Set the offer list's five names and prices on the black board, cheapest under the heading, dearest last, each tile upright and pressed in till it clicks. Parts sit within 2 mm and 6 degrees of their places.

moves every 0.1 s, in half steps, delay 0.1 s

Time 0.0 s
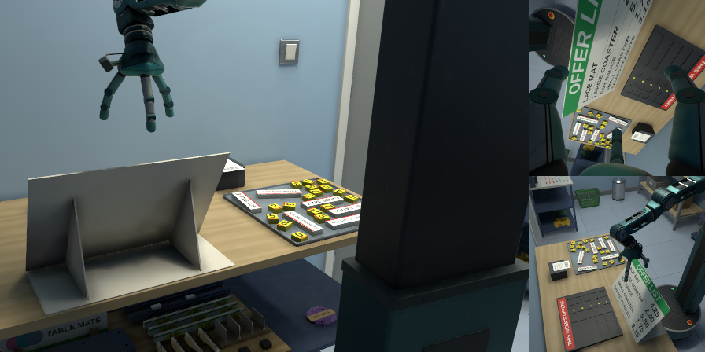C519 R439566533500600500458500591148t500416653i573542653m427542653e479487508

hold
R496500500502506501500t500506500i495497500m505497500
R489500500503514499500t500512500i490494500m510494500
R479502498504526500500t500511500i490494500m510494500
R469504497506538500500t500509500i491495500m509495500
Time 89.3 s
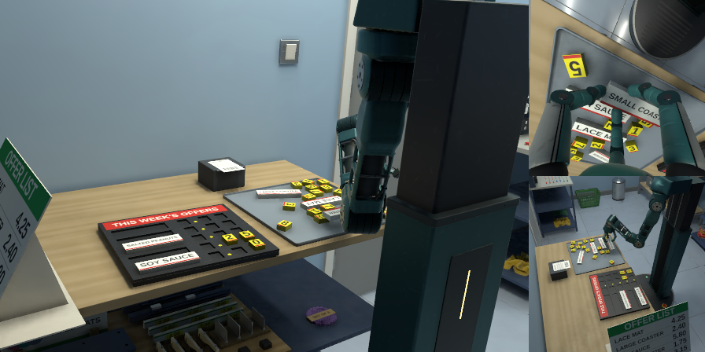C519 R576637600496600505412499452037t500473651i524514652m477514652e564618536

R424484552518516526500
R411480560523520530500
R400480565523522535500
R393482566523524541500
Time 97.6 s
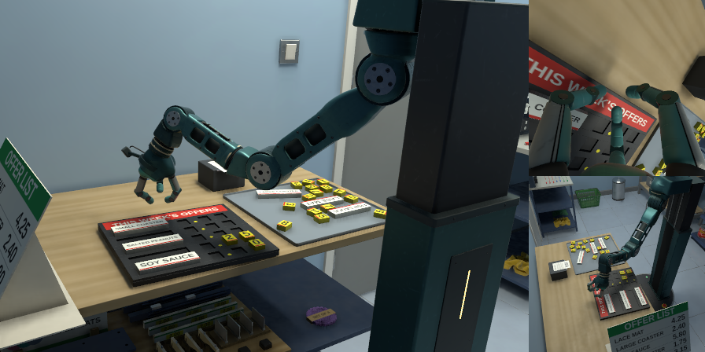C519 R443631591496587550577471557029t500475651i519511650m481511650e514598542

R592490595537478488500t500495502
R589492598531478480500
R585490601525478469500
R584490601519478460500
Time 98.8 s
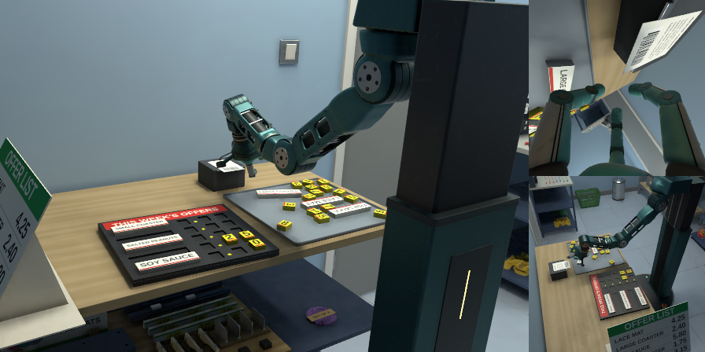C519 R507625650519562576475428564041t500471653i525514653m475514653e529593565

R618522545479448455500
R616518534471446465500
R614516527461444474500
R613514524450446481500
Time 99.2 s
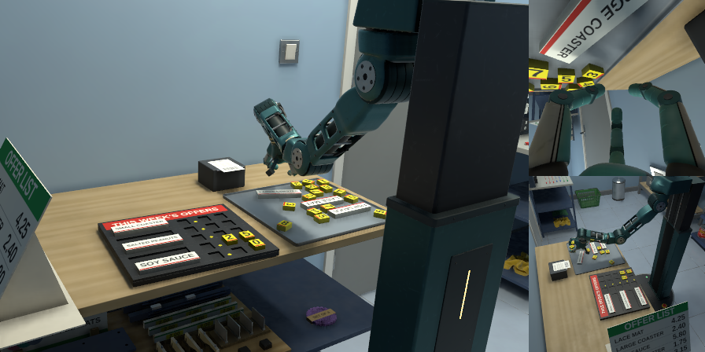C519 R532630658507574567433454558041t500471653i525514653m475514653e541595570

R609514516440450483500
R605516506433454485500
R602514486436456488500
R594512467446460490500
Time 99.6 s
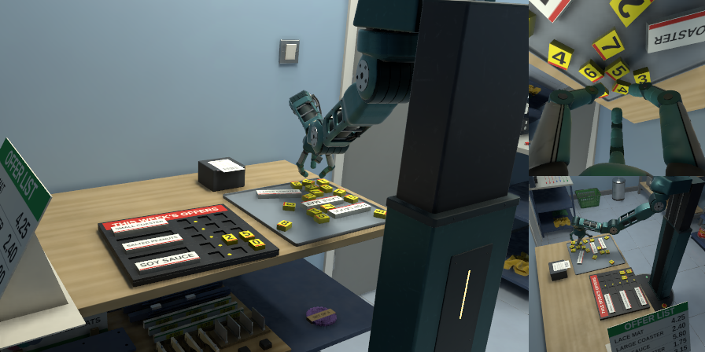C519 R556634657498596527411486544041t500471653i525514653m475514653e552581585

R578512464460468493500
R560512467471476493500
R542514475481482495500
R525514484488488498500
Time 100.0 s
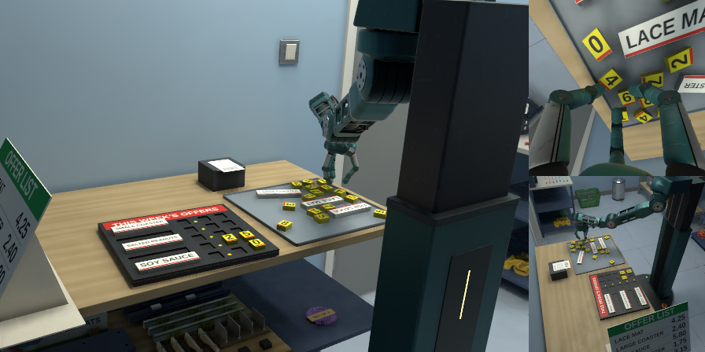C519 R570637650499600503404499528041t500471653i525514653m475514653e559578587

R512516492
R503516497
R500512500
R499506502
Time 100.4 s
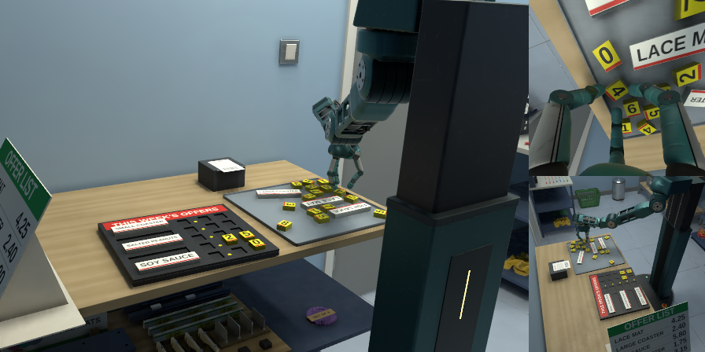C519 R571640648500600500403500525041t500471653i525514653m475514653e559579587

R500504500
hold
hold
hold
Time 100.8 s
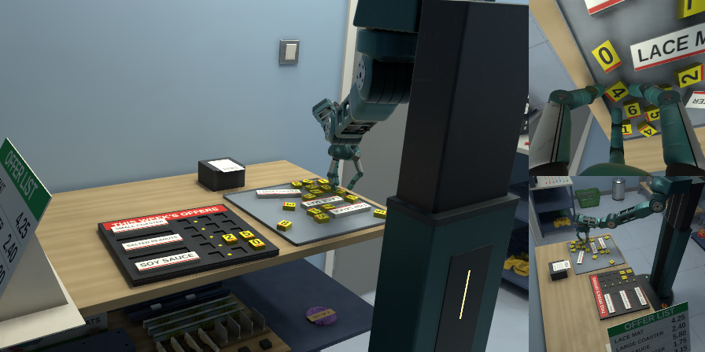C519 R571640648500600501403500526041t500471653i525514653m475514653e559579587

R498510499
R498522499498500499500
R498522499
R500514500
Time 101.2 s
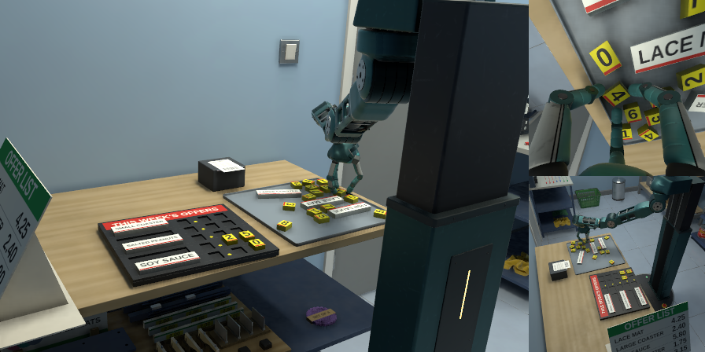C519 R571644648500600499403500526041t500471653i525514653m475514653e559578588

R500508500
R500502500
hold
hold
Rt500503500i497498500m503498500
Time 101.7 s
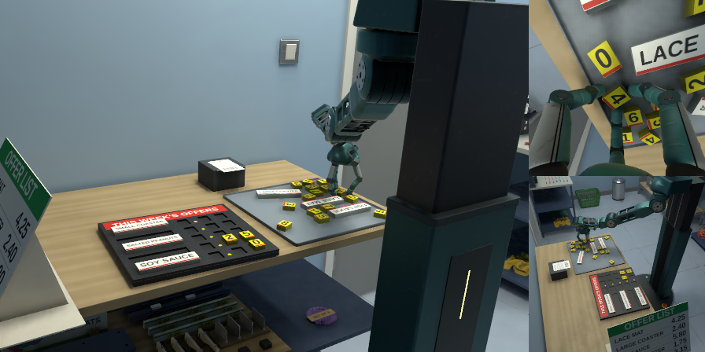C519 R571645648500600500403500526041t500471653i525514653m475514653e559577588

Rt500509500i492496500m505497500
Rt500510500i495497500
Rt500505500i495497500m505497500
Rt500502499i496498498m505497498
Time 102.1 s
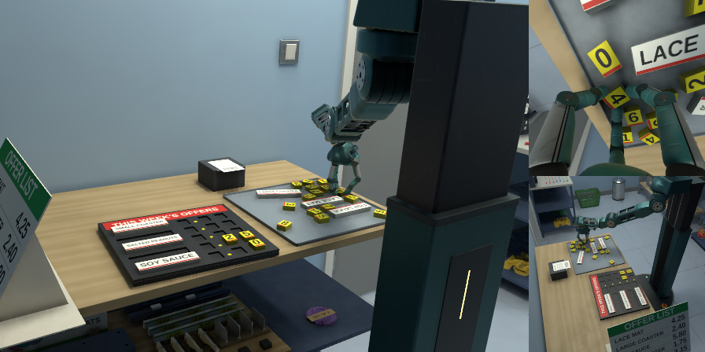C519 R571645648500600500403500526032t500477653i521512653m478513653e559577588

Rt500506496i490495495m510494495
Rt500511494i486492492m515492492
Ri487493494
R500498500t500512495i489494495m512493495
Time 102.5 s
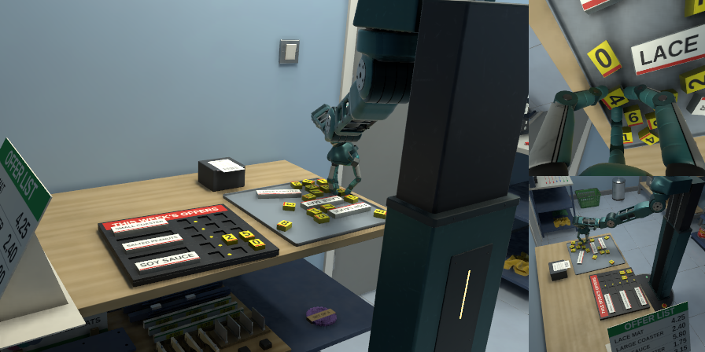C519 R571645648500600500403500526026t500477652i516509650m481511652e559577588

R500494500t500508497i497498500m508495497
R500490500i498499499m508494496
R500492500m509494496
Rm509493495
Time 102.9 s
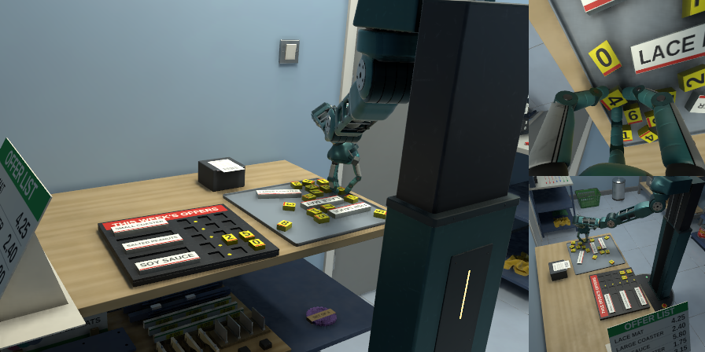C519 R571643648500600500403500526026t500477652i516509651m480512652e559578588

Ri497498499m509493496
Rm509493496
Rm508493496
R500494500m508492496
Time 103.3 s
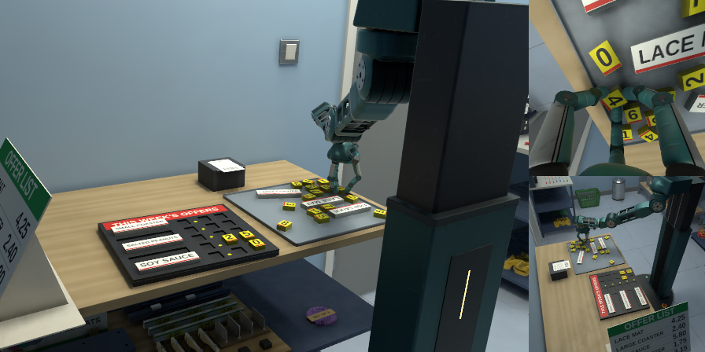C519 R571643648500600500403500526026t500477652i516509651m480512652e559578588

R500486500m508492496e501488498
R500476500i498498499m508492496e501474498
R501464498i498498499m508492495e501466498
R501456498t500509497i497498499m509491495e499464497
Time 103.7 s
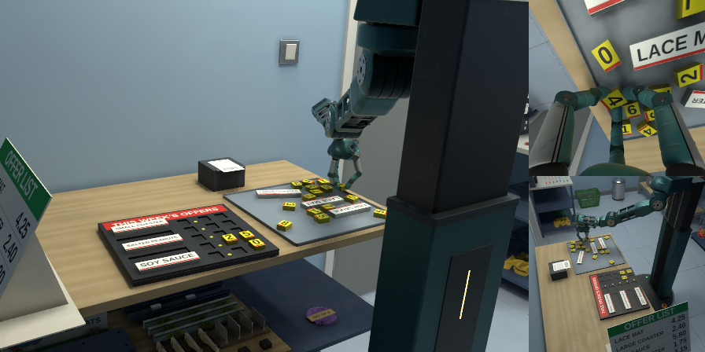C519 R571638648500600500403500526026t500477652i516509651m480512652e559573587

R500452500t500510496i496497498m510490494e499464497
R500458500i495496498m511489494e499466497
R500464500t500511496m511489494e499466497
R500466500t499511495i494496497m512488493e501464498
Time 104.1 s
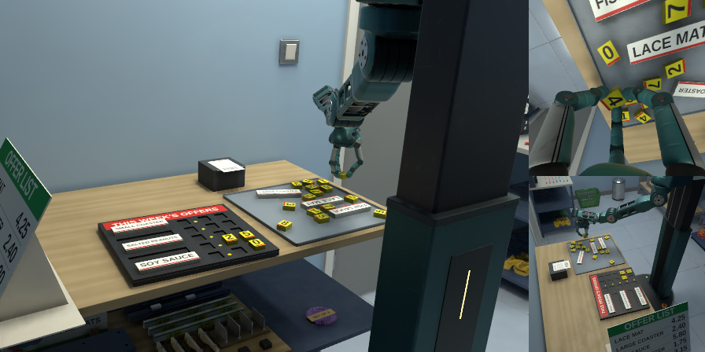C519 R571628648500600500403500526026t500478652i516509651m480512652e559566587

R500466500i495496497m512488493e500464500
R500464500i495496497m512488493e499464497
R500464500i495497498m511488494e499464497
R498464499i496497498m511488493e499464497
